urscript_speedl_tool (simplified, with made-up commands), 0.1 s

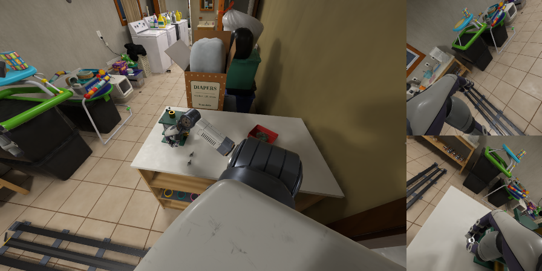R -159 565 485, 0 100 0, -95 0 32, 7, tips 15 34 124, 24 57 126, 6 56 125, -10 43 56, -22 41 51. L -487 255 225, 0 100 0, 85 0 -52, 96, tips 15 12 123, 21 -106 124, 4 -106 125, -13 -107 122, -28 -104 102. Base. Head -58 46. Camera 660, 0 72 70, 100 0 0

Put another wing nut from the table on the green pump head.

right: speedl(in_tool([-0.043, 0.048, -0.206, -0.02, 0.00, -0.03]), a=5)
right: rq_move(255)
right: set_thumb([0.000, 0.000, 0.000])
right: set_index([0.000, 0.000, 0.000])
right: set_middle([0.000, 0.000, 0.000])
right: set_ring([0.000, 0.000, 0.000])
right: set_little([0.000, 0.000, 0.000])
left: speedl(in_tool([0.000, 0.000, 0.000, 0.00, 0.00, 0.00]), a=5)
left: rq_move(0)
left: set_thumb([0.000, 0.000, 0.000])
left: set_index([0.000, 0.000, 0.000])
left: set_middle([0.000, 0.000, 0.000])
left: set_ring([0.000, 0.000, 0.000])
left: set_little([0.000, 0.000, 0.000])
set_base([0.000, 0.000, 0.00])
set_head([0.00, 0.00])
